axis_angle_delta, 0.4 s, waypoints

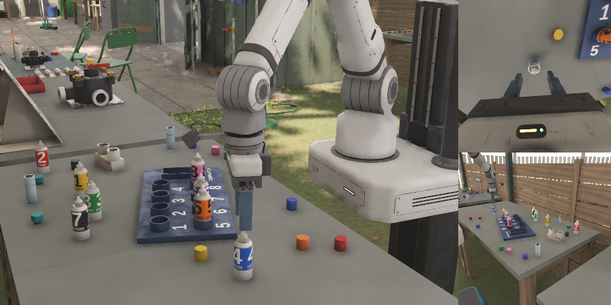R 508 306 959, -1 -1 -100, -26 -97 1, 52. Base. Camera 857 1158 1383, -34 -89 -32, -93 36 -1

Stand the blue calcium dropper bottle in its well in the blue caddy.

position: 0.1 0.1 -5.2; rotation: 0.49 -0.87 0.07 0.1
base: 0.0 0.0 0.0
